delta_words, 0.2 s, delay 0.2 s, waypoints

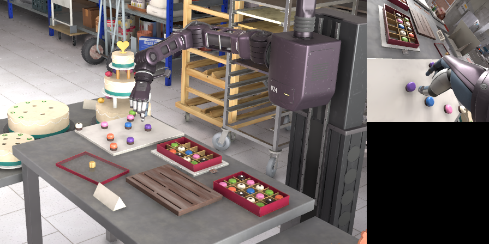R -112 759 1952, 0 100 0, -15 0 -99, 19, tips 12 17 105, 13 61 106, 6 36 62, -8 34 55, -18 33 50. Base. Camera 828, 1 37 93, 100 -3 0

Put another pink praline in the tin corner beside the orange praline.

R left 51 down 7 away 93 cw 9 open 1t500500500i500499500m500500499r500500499l500500500 B500500500
